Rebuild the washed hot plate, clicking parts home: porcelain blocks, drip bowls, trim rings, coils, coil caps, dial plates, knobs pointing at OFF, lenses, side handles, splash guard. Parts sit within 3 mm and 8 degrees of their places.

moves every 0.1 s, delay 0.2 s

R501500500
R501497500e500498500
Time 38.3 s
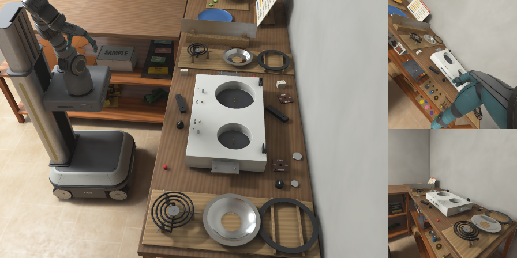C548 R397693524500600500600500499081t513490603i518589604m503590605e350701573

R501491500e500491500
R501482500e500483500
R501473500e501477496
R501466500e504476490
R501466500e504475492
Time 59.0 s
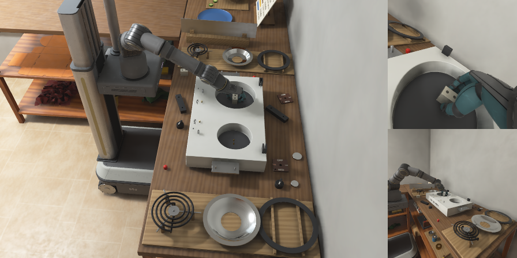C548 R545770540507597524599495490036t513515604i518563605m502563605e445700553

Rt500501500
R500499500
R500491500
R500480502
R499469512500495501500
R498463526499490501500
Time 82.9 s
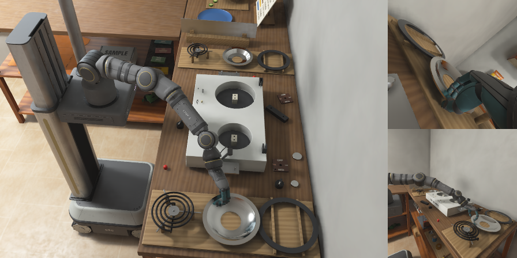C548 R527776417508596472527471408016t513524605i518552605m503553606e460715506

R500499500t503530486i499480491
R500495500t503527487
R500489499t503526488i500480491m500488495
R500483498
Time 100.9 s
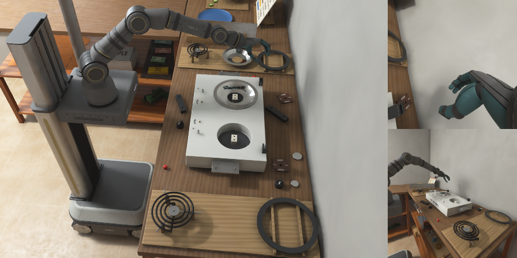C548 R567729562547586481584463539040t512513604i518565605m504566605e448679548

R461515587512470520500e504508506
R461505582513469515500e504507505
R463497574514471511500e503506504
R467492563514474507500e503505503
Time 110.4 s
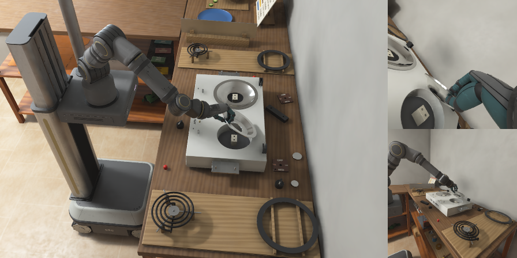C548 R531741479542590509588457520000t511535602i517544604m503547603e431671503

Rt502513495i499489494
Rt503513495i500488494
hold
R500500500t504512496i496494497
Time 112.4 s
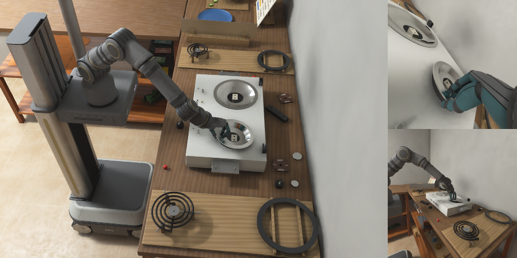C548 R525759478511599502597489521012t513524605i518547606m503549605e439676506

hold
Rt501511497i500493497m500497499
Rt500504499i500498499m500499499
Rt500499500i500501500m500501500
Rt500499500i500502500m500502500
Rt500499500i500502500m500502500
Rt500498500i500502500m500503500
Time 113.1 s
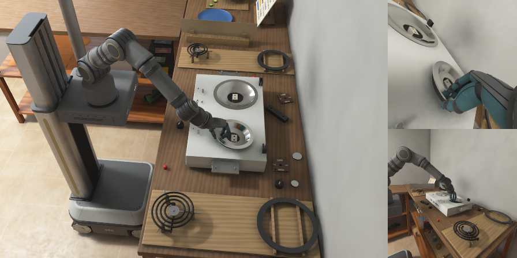C548 R525760477510599502597490521014t512523605i518548606m503550605e439676506

Rt500496499i499507499m500506500
Rt500491498i499513499m500511500
Rt500490499i500515500m500512501
Rt500494499m500509500
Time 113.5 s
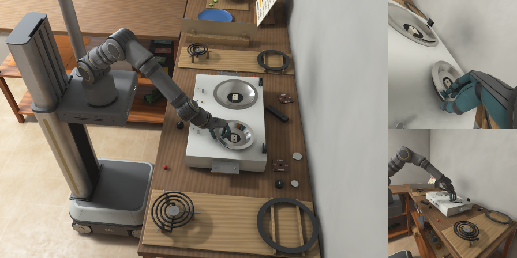C548 R525760477510600502597490521022t512520605i518553605m503554605e440676506

Rt500498500i500505500
hold
R499499500
R497497500
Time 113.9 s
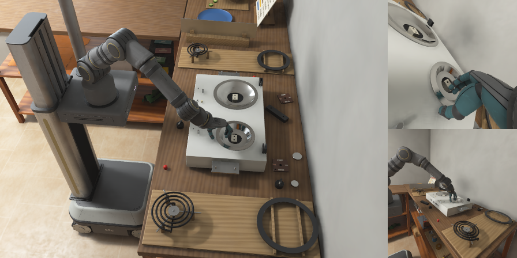C548 R525760478510600502597490521041t512512604i518566605m503565605e440676506

R495493499500500501500
R495484499500500502500
R497477499499499503500
R499474500499499504500
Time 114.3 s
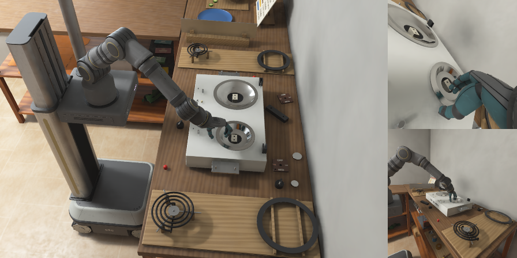C548 R524758477509600502597491521041t512513604i517566605m503565605e439675506

R500476500
hold
R500491500
hold
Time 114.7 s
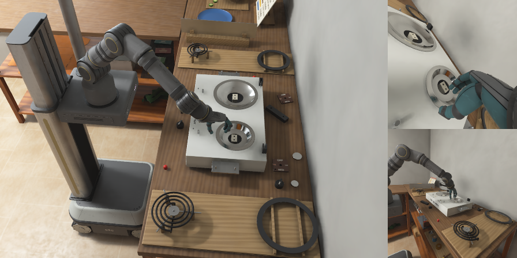C548 R523751477506600501597494522041t512513604i517566605m503565605e438673509

hold
hold
hold
R509504500500501502500
R518510500499501503500
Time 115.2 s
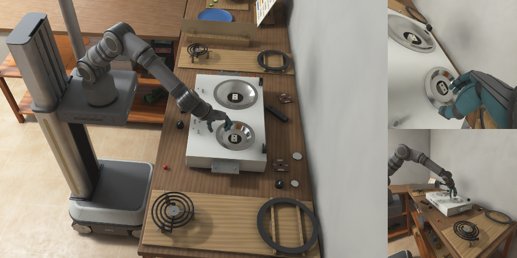C548 R523750477505600501597495522041t512513604i517566605m503565605e438672509

R529516500499501504500
R535520500499500504500
R530521500499500503500
R522521500499500502500
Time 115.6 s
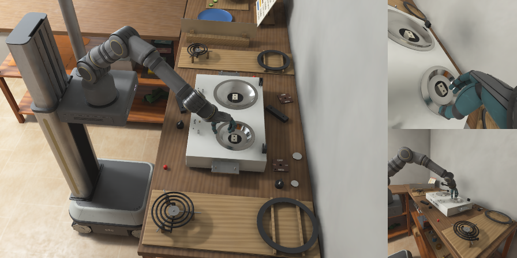C548 R530754477502600501598498521041t512513604i517566605m503565605e444678509

R511519500
R504517500
R499512499
R497507498
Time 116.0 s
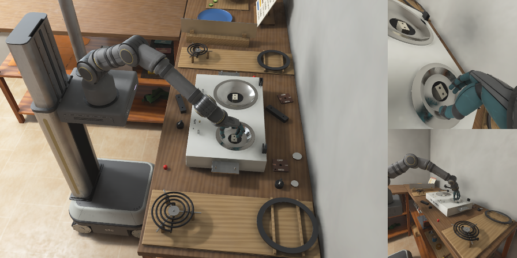C548 R535759477500600500598500521041t512513604i517566605m503565605e448684508

R496502497
R497498498
R499491499
R500485501
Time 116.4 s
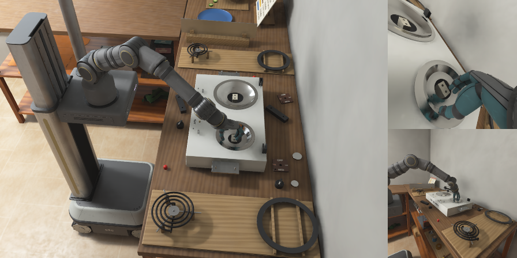C548 R534761477500600500598500521040t512513604i517566605m503565605e449685507

R495476501
R488471501
R483472500
R482477500
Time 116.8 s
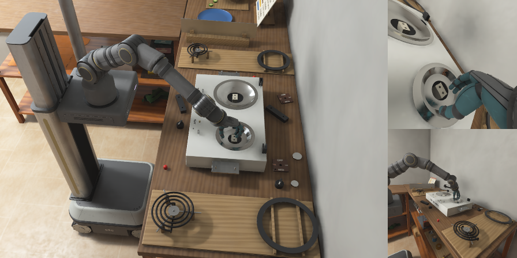C548 R533756477500600500598500521040t512513604i517566605m503565605e447681508

R487486500
hold
hold
hold
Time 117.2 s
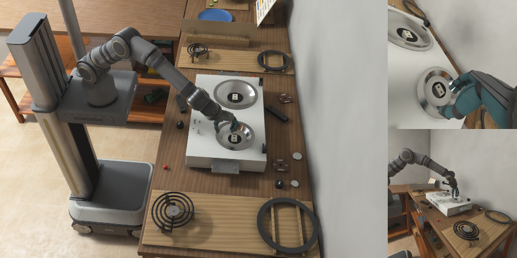C548 R529750477500600500598500521040t512513604i517566605m503565605e443676510

hold
R507506499
R514513498
R519521498
R520524498
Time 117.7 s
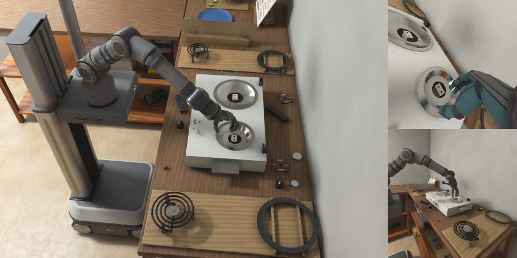C548 R530751477500600500598500521040t512513604i517566605m503565605e444678509

R515524499
R508522499
R502517499
R498511498
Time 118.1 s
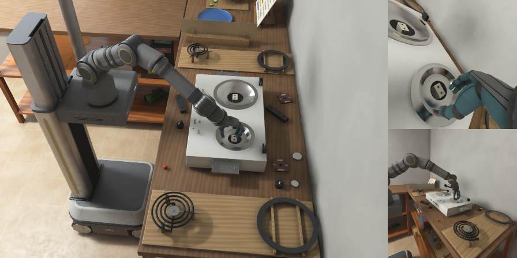C548 R535758476500600500598500521040t512513604i517566605m503565605e448683508

R496506497
R496502497
R498495499
R501488501
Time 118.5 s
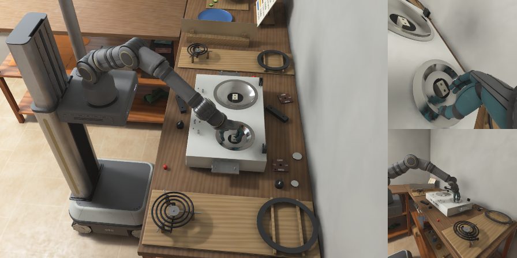C548 R535761476500600500598500521040t512513604i517566605m503565605e449685506

R499479502
R495471501
R491471501
R489474500
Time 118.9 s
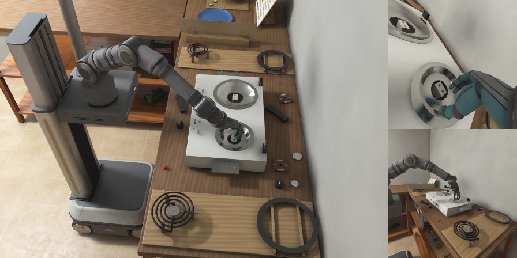C548 R534758476500600500598500521040t512513604i517566605m503565605e448684507

R492483500
hold
hold
hold
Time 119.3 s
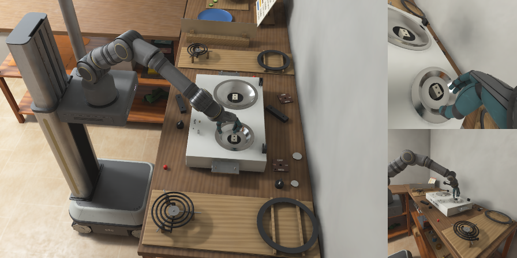C548 R531750476500600500598500521040t512513604i517566605m503565605e444679509

hold
R501490497t500503500i500497500m501498500
R502481491501502500500t500505500i500495500m501495500
R507479476501511499500
R511484463501521498500t500502500i500499500m500499500
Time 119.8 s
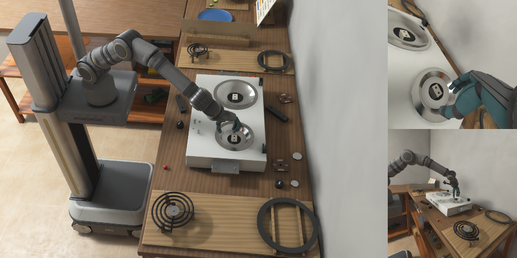C548 R531749476500600500598500521040t512513604i517565605m503565605e444679509

R513491460500524498500t501506499i500496499m500499499
R512496465500521498500t500499500i500499500m499500500
R508498477500514499500t500503500i500497500m500498500
Rt500499501i500501501m500499501
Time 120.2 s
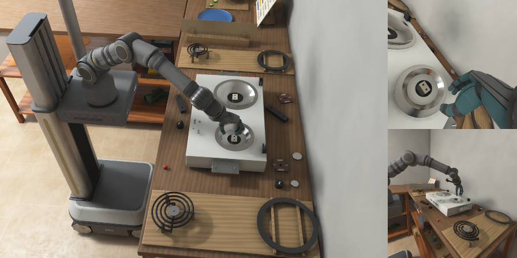C548 R534744465501600501600499502029t513519604i517560605m504561605e446682507

Rt500503500i500499500m500500501
Rt500499500i500501500
hold
hold
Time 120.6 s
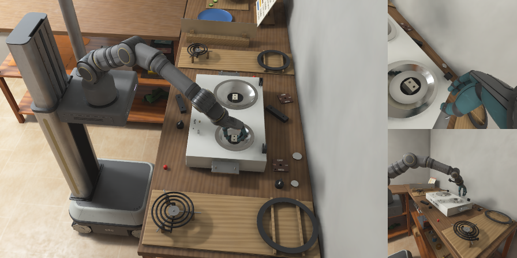C548 R536744461502600501600498493028t513520604i517559605m503561606e447683507

B501497500
B506487500
B512474501
B518462501
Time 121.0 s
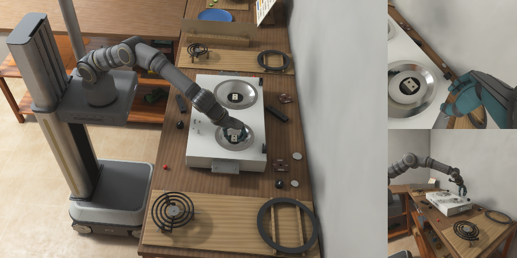C548 R536743460502600500600498493030t513518604i517560605m503561606e448683505

B522453501
B525447501
R500500499 B526445502
B524448501
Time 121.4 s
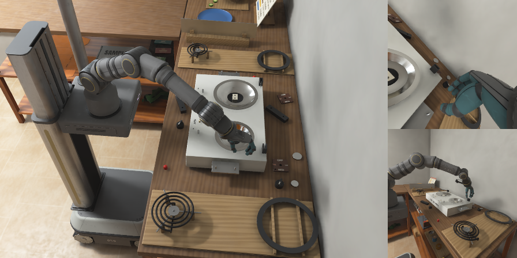C548 R544743440502600500600498493030t513518604i517560605m503561606e455683485

B521455501
B517465501
B511477501
B505490500
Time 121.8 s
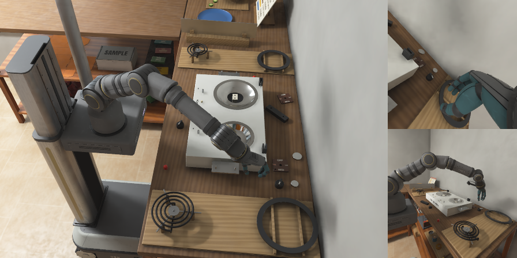C548 R552744420502600501600498494030t513518604i517560605m503561606e463683465

hold
hold
hold
hold
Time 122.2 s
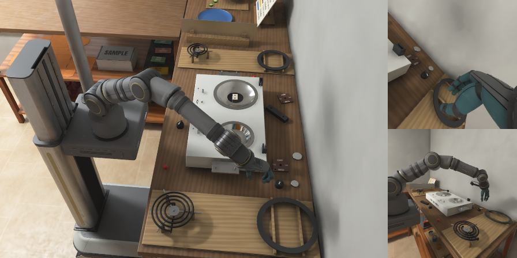C548 R553743418502600500600498494030t513518604i517560605m503561606e464683463

R502507494500503500500
R503516489500506500500
R506530479500511499500
R509541472499515499500
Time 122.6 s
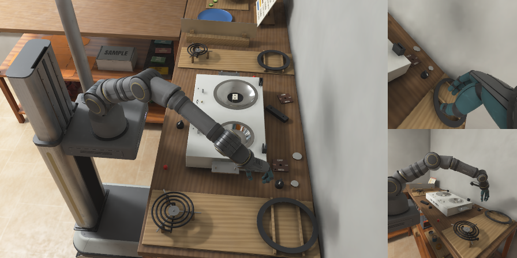C548 R553745417502600501600498491030t513518604i517560605m503561606e465684462

R510547468499518498500
R510547468499518498500
R508539473499515499500
R506529480499511499500
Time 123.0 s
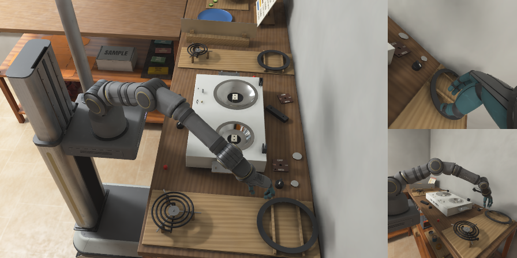C548 R556758408503600500597497475030t513518604i517560605m503561606e469694459

R503517488
hold
hold
R500501499500501500500
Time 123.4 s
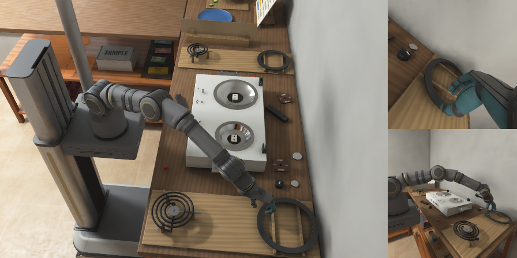C548 R557766403504600499594496466030t513518604i517560605m503561606e471700457

hold
hold
hold
R501507500
R501514501
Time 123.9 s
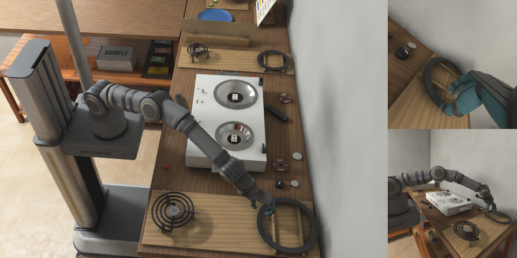C548 R557766402504600499594496465030t513518604i517560605m503561606e471701457

R501520501
R501521500
R500520500
R500518500
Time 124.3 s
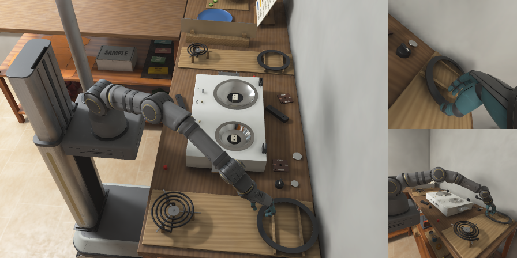C548 R558770402504600499594496465030t513518604i517560605m503561606e472704457

R500512500
hold
hold
hold
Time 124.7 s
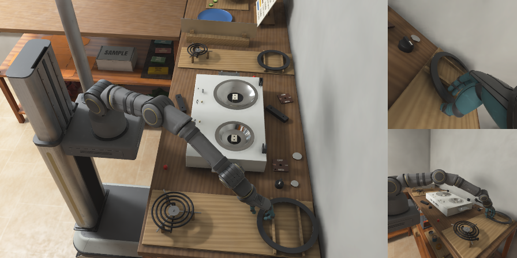C548 R558776402504600499594496465030t513518604i517560605m503561606e472706456

hold
hold
hold
R500500501
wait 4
Rt500503501i501498501m500497501
Rt501509499i501495499m500495498
Rm500495498
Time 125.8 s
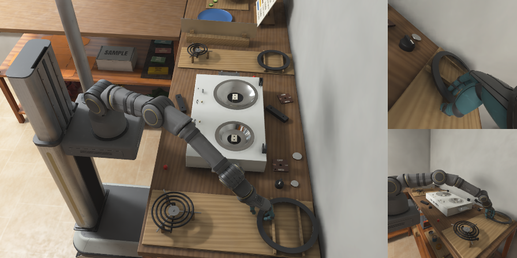C548 R558776403504600499594496465029t513518604i518560605m503560606e472706456

Rt501509498i501495499m500495498
Rt501509498i500495499m500495498
Rt501508498i500495498m500495498
Rt500508498i500495499m500495498
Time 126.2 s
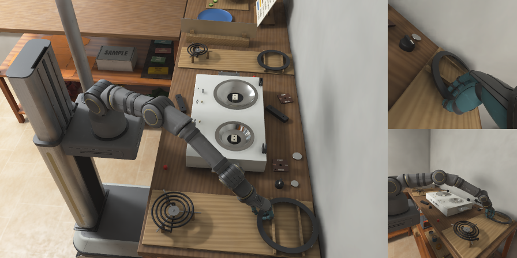C548 R558776403504600499594496465015t514527603i519554604m503554604e472706456

Rt499508498i500495499m500495498
Ri500495499
Rt499509498
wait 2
R500496500
R500492500
R500486500
R499483500
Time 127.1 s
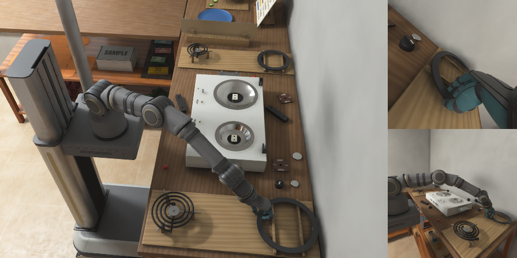C548 R558776403504600499594496465014t513527604i519554605m503554603e472706456

R499481500
R500481500
R500485500
hold
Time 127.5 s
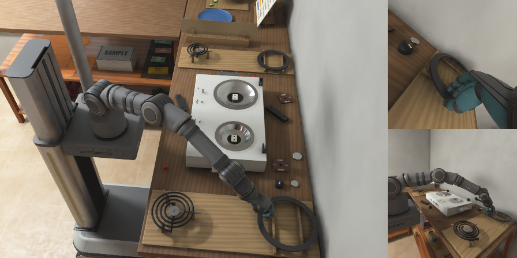C548 R558772403503600499594496465014t513527604i519554605m503554604e472704457

hold
hold
hold
R500489501
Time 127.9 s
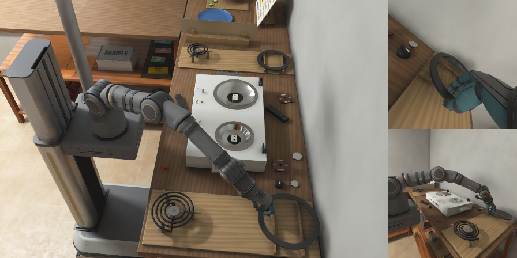C548 R558768403503600499594496465014t513527604i519554605m503554604e471702457

R499478504
R497465513
R493457525
R489456541500499499500
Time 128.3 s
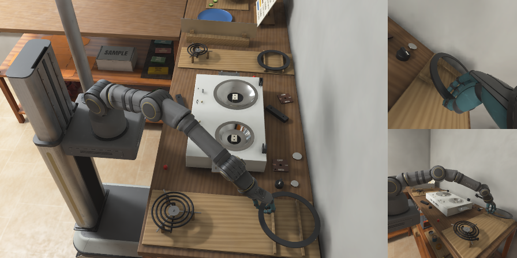C548 R557763404503600499594496465014t513527604i519554605m503554604e471698459

R485461554500498499500
R482470564500496500500
R481478570501495500500
R480485573501494500500e473459539
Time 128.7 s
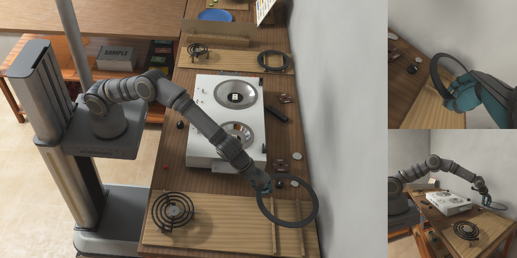C548 R554751418505600498594495467014t513527604i519554605m503554604e465681469

R480490575501494500500
R482494575501495500500
R485497575501495500500
R494499575501495500500
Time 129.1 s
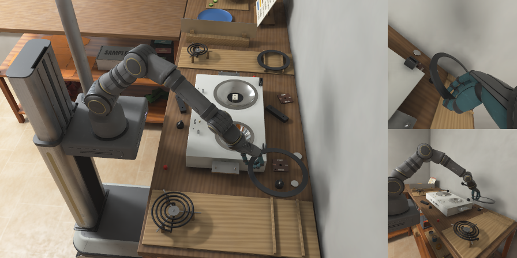C548 R548747441505600499596495472014t512527604i519554605m503554604e457669480

R503500575501495500500
R509500576501496500500
R511500576501496500500
R508500577501496500500
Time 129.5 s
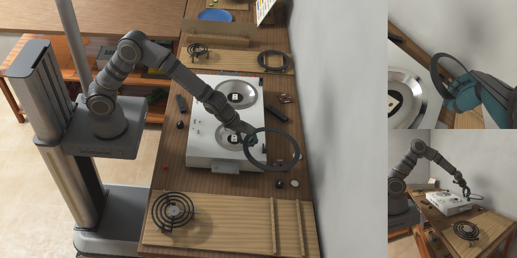C548 R548746464505600500597495477014t512527604i519554605m503554604e453666490

R505499577501496500500
R501499577501496500500
R497499576501496500500
R493500576500496500500
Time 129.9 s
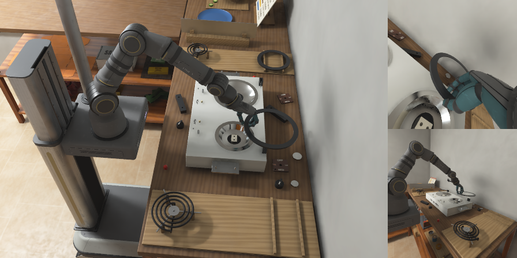C548 R550746488505600501598495481014t512527604i519554605m503554604e452667502

R489500576500496499500
R485500575500496499500
R481500574501496499500
R475500571501496500500e474506535
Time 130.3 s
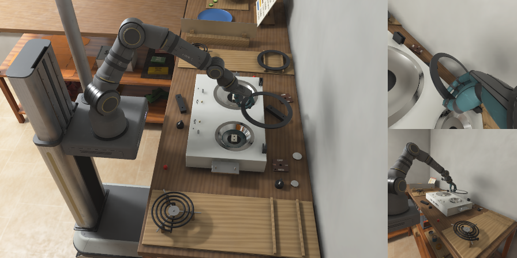C548 R547747512505600502599495485014t512527604i519554605m503554604e447668513

R468501567501496500500e469505532
R458505558501496500500e463501526
R450510548501496499500e460498519
R451518534e464498515
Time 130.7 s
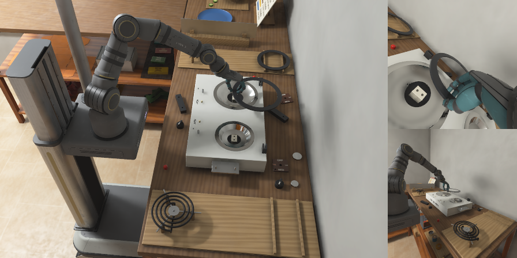C548 R538747534505600503599495489014t512527604i519554605m503554604e439669523

R457523523
R469524511
R480520503
R489513499500500501500
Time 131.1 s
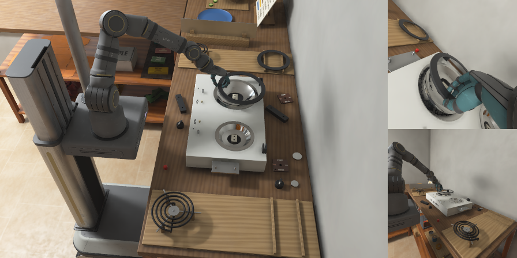C548 R525752543506600503599494491014t512527604i519554605m503554604e430669527

hold
R498502498
hold
hold
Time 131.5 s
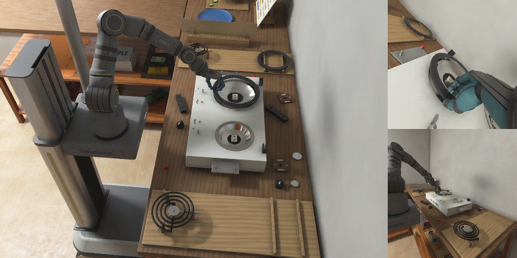C548 R522757543505600503600495492014t512527604i519554605m503554604e428669528

hold
hold
hold
hold
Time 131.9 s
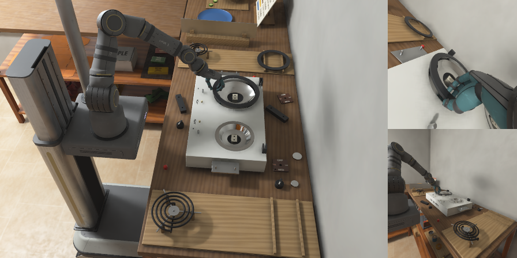C548 R521757543505600503600495492014t512527604i519554605m503554604e428669528

R501500498
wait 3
R500500499
R500502499
R500504499
R501506499500500499500
